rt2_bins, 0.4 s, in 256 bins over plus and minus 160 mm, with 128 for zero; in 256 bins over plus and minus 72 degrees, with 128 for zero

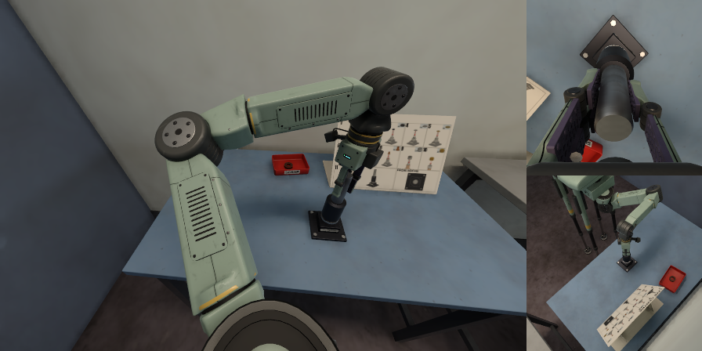R 596 -177 988, 0 0 -100, -69 73 0, 30. Base. Camera 240 7 1329, 75 7 -66, 9 -100 0

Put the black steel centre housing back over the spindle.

0 128 128 128 128 128 41 254 128 128 128
